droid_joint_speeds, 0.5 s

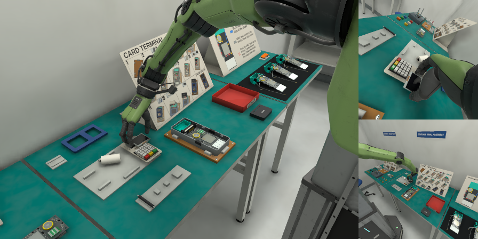R joints -56 62 48 48 54, 74 -626 855, 0 0 -100, 99 16 0, 63, tips 15 8 125, 24 86 126, 6 86 125, -10 41 66. Torso joints 835. Base. Camera 455 33 1443, -53 -63 -57, -76 65 0

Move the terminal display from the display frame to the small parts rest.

[0.01, 0.00, 0.01, -0.01, 0.00, 0.34, 0.000, 0.000, 0.000, 0.000, 0.000, 0.000, 0.000, 0.000, 0.000, 0.000, 0.000, 0.000, -0.013, 0.000, 0.000, 0.000]
